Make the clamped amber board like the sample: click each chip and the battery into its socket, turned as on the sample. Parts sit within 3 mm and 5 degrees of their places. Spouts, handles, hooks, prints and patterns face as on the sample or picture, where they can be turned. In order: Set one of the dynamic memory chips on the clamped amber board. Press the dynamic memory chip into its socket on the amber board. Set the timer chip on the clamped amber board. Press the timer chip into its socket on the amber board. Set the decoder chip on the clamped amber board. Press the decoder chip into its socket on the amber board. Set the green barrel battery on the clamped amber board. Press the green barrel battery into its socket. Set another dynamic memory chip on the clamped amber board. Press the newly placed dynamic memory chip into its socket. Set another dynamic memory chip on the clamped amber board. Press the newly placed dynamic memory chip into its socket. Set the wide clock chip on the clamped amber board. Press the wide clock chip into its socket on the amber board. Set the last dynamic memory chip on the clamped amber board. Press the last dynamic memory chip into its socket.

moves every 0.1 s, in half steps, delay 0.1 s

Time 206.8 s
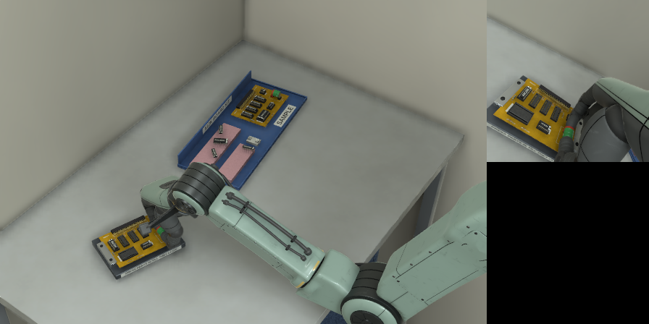C543 R464789503499600501449499586005t523538629i525572631m508553580r486550571e558761445

hold
Rt500499500i500501500
Rt500499500i500501500
R500498500t500496501i500503500
R500494500t500495501i499505499
R500480500t500497500i499504500m500500501r500500501
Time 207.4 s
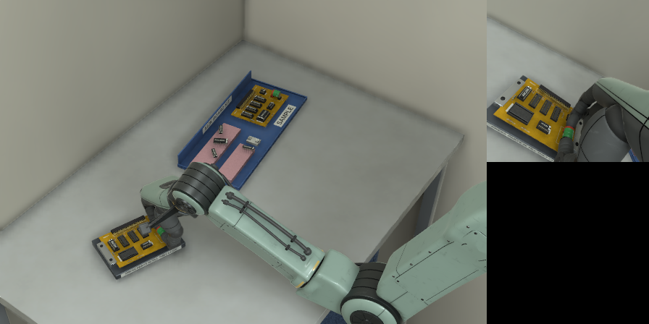C543 R464789503500600501449499586009t523536629i524574631m508553580r486550571e557761445

R500470500t500500499i499503500m500499505r500499504
R500478500m500499506r500499506
Rm500500506r501499506
Rm500500504
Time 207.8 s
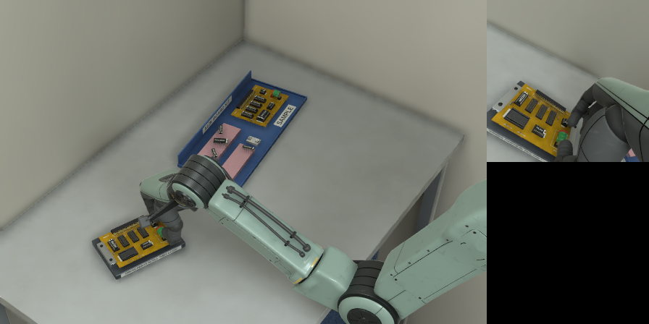C543 R464784503499600501449499586013t523533629i523578631m508552585r486549575e556760445

Rm500500503r500500502
Rt500502500i500498500m500500502r500500502
Rt499505500i500495500
R500502500501500502500
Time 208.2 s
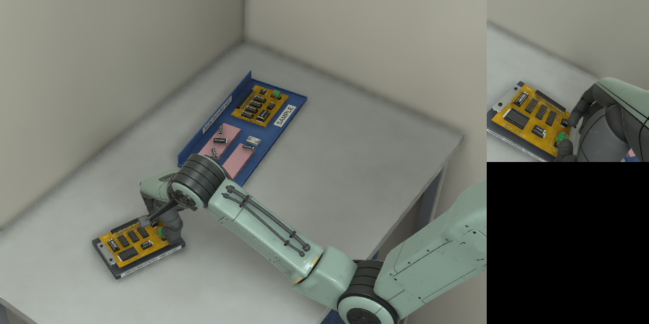C543 R464784503500600501449499586012t523534628i523578631m508552589r487549580e556760445

Rt500503500i501495500
R500502500501500502500i500495500
Rt500501500i500495500
R501502502501500502500t500502500i501495500
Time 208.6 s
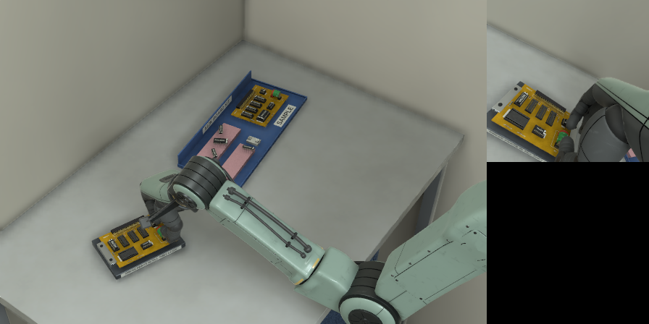C543 R464785503498600502449498586004t522539629i524572631m508552589r487549580e557761445

Rt500503500i501495500
Rt500504500i501495500
R500502500t500504500i500495500
R500506500t500504500i500496500
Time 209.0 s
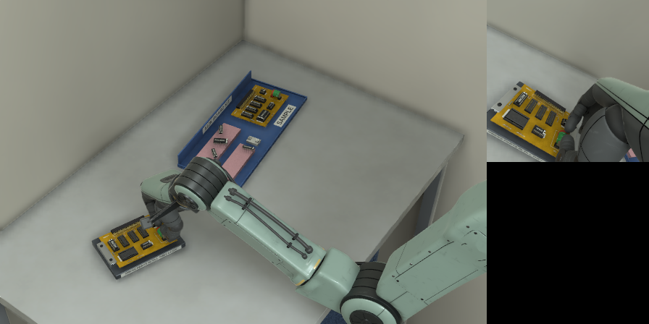C543 R464785503498600502449497586000t522542629i525566631m508552589r487549580e557761445

R500512500t500504500
R502520499t500504500
R501530497t500504500i500499500
R501536497
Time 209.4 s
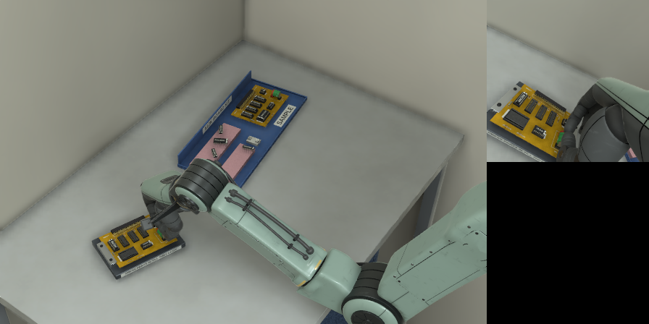C543 R464786503497600503449496586000t522547628i525563630m508552589r487549580e558761445

R503536498t500502501
R503536498
hold
hold
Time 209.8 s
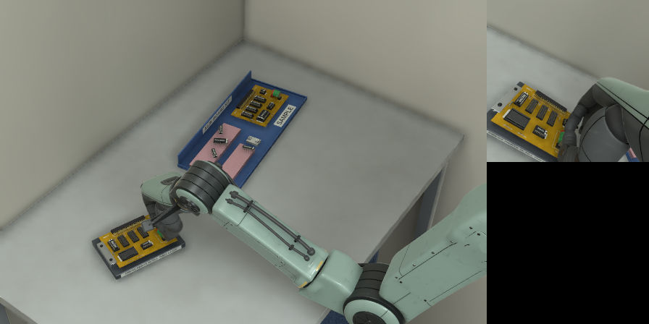C543 R464786503496600503449495586000t522548627i525563629m508552589r487549580e558761445

R502512499t500496502i499505502
R503490501500500496500t500491503i498510502
R507476507503504501500t500487502i498514501
R513466518504508507500i499510500
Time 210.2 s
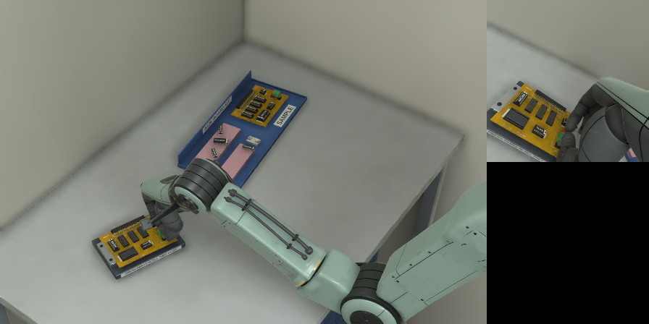C543 R464785504497600503449496586000t522543629i524570631m508553589r487549580e558761445

R526470531506514510500t500497500i500503500
R534480545508518514500t500501499i500499500
R538488559510524517500i500498500
R544492567510528520500
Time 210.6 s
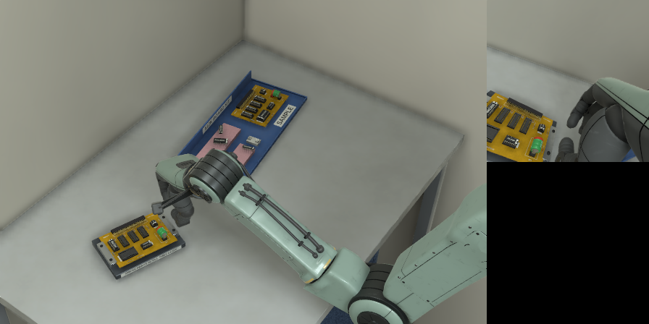C543 R470779512489599509461487591007t522538629i524576631m508553589r487549580e561762445

R548498571509530518500i500499500
R550498575509530515500
R554502580507532512500
R557508585502536508500
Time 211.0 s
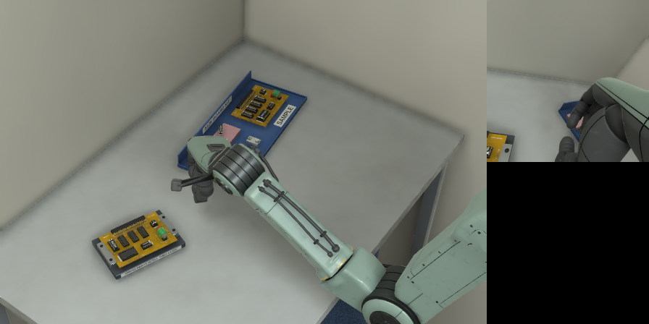C543 R480778528479596519484478596006t522538628i524575631m508552589r487549580e567764446

R555512586497536502500
R554512584492534495500
R551512579488532491500
R548514574484530489500
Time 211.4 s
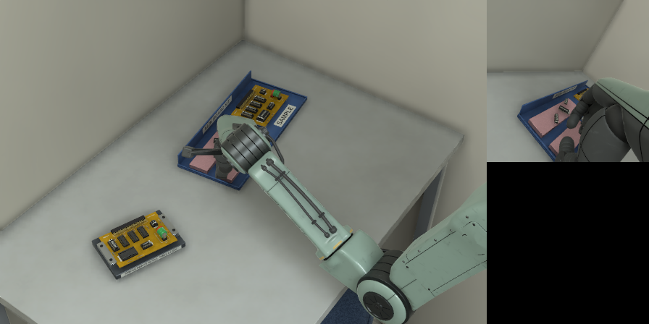C543 R493781547484597520510482598006t522538628i524575631m508552589r487549580e566762452

R542516565483528487500
R538518559483524487500
R532518548485520491500
R526516538488516491500
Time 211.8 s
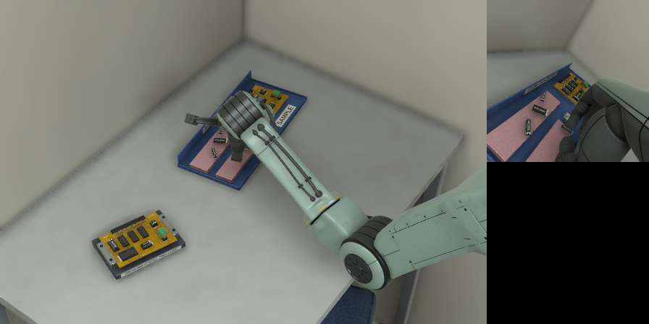C543 R502785561495600508528493596006t522538628i524575631m508552589r487549580e559755465

R517518527490512492500
R512520519494508494500
R505514509
hold
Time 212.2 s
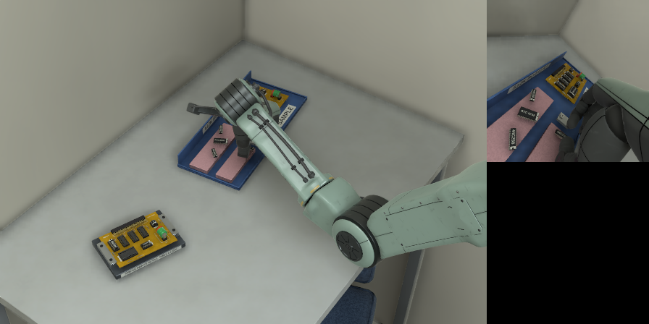C543 R506789566500600502536498593006t522538628i524575631m508552589r487549580e556750472

hold
R497508502i500498500
R494514506i500499499
R496512505t501502499i501497498m500500498r500500497
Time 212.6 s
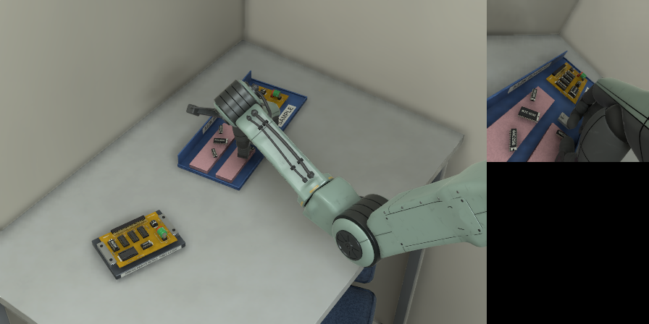C543 R506790566500600502536498593006t522538628i524574631m508552589r487549580e556750472

R498508501t500502500i500499500m500500501r500500499
Rt500501500i500499500m500500499
Rt500501500i500498500m500500497r500500498
R500500500t500499500i500500501m500500501r500500501
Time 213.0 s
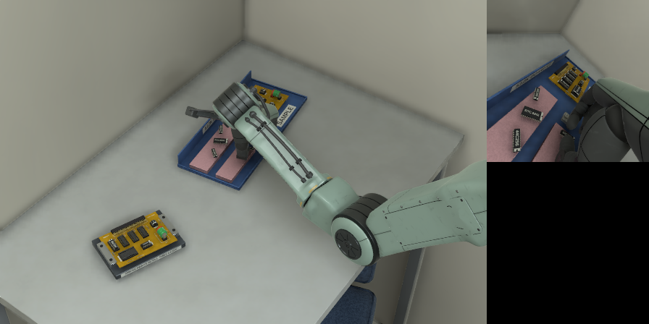C543 R505792567500600502536498593004t522540628i524573630m508552589r487549579e555750473

Rt500501500i500498500m500500501r500499500
Rm500500503r500500502
Rt500504501i500495500
R500502500t500504500
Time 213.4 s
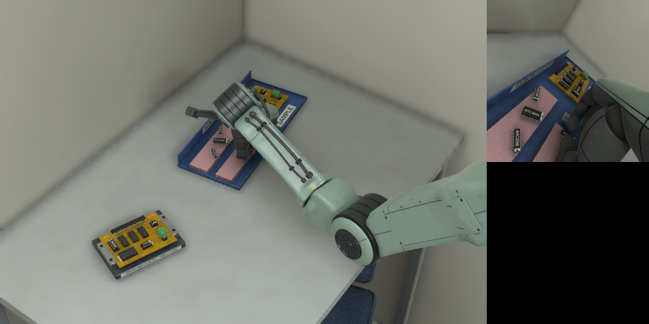C543 R505792567500600502536498593002t522541628i524571630m508552589r487548579e555750473

Rt500504500i501495500
Rt500504500i501495500
Rt500499500i500498500
Rt500501499i500498499m500500499r500500499
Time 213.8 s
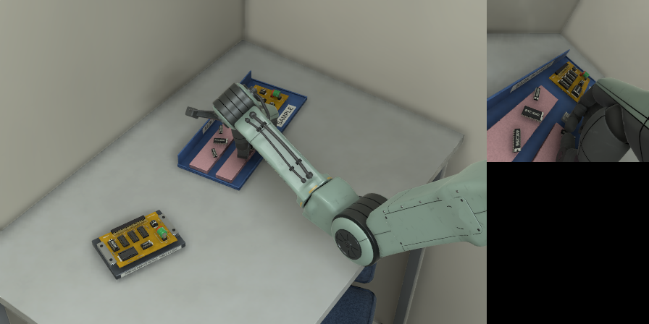C543 R505792567500600502536498593000t522544629i525567631m508552590r487549580e555750473

Ri500498498m500500496r500500496
Rt501504498i501497498
Rm500500496r500500496
Rm500500496r500500497
